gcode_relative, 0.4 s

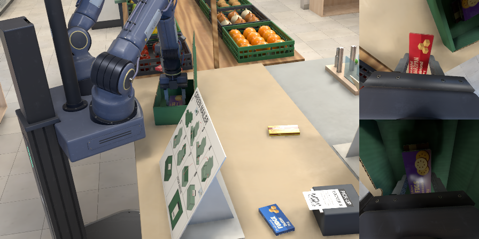R 399 62 37, 0 0 -100, 85 -52 0, 57. L 480 262 107, 0 0 -100, -92 -39 0, 49. Base. Camera -353 -1468 859, 39 79 -47, 87 -48 -9

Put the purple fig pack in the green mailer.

T1 G91 G1 X-0.3 Y-0.5 Z-8.2 A0.1 B-0.2 C0.1 S72.4
T2 G91 G1 X0.0 Y0.0 Z0.0 A0.0 B0.0 C0.0 S42.5
